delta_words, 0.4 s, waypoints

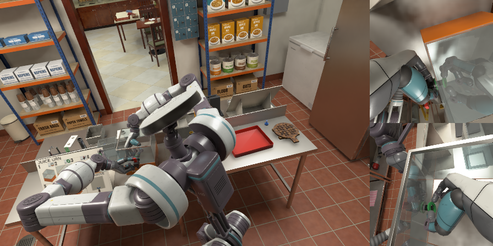R -438 1043 1031, 46 60 -65, -83 56 -7, 14, tips 25 33 134, 26 80 135, 9 55 83. L -438 1041 989, 92 1 39, -1 -100 4, 9, tips 22 -37 153, 24 -77 154, 9 -56 79. Base. Camera 1191, -7 61 79, 99 11 0

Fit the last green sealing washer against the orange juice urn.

R right 1 down 2 near 5 tipaway 0 close 14t500502499i500496498m500500500 L right 0 close 9t503478493i504524491m500500500 B500500500
